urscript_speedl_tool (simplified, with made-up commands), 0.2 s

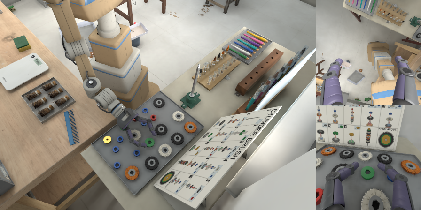R -34 763 343, 73 38 -57, -62 0 -79, 46, tips 0 -32 146, 0 31 147. L 197 325 1037, 0 100 0, -37 0 -93, 126, tips 0 75 146, 0 -74 147. Base. Camera 804, 0 83 55, 100 -1 0

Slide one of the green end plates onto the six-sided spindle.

right: speedl(in_tool([-0.041, 0.001, 0.014, -0.01, 0.01, -0.02]), a=5)
right: rq_move(162)
right: set_thumb([0.000, 0.000, 0.000])
right: set_index([0.000, 0.000, 0.000])
left: speedl(in_tool([0.000, 0.000, 0.000, 0.00, 0.00, 0.00]), a=5)
left: rq_move(0)
left: set_thumb([0.000, 0.000, 0.000])
left: set_index([0.000, 0.000, 0.000])
set_base([0.000, 0.000, 0.00])
